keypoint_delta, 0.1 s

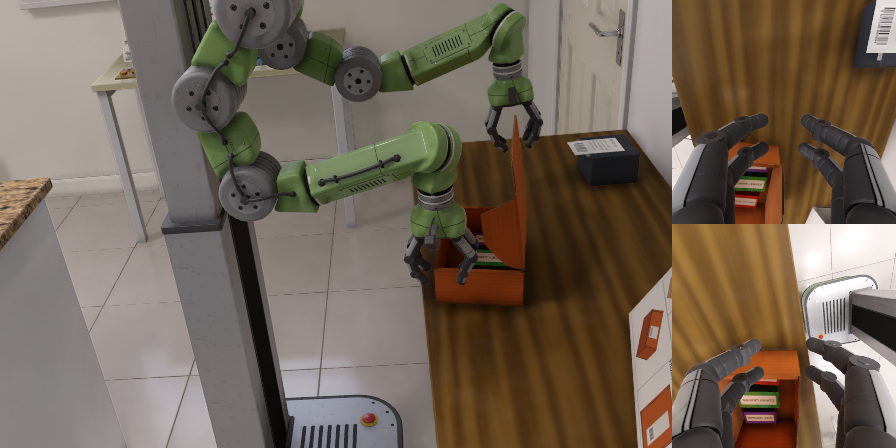R 112 742 1125, 5 99 9, -97 3 24, 49, tips 18 -33 147, 18 33 147, -18 33 146, -18 -33 147. L 320 679 1515, 11 99 -1, 99 -11 -6, 36, tips 19 26 147, 18 -26 147, -18 -26 147, -18 25 146. Base. Camera 849, -5 49 87, 99 11 0

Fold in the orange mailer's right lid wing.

R523532493508499505499499507t500501500i500500500m500500500r500500500 L500500500505501499496501500t500500500i500500500m500500500r500500500 B500500500
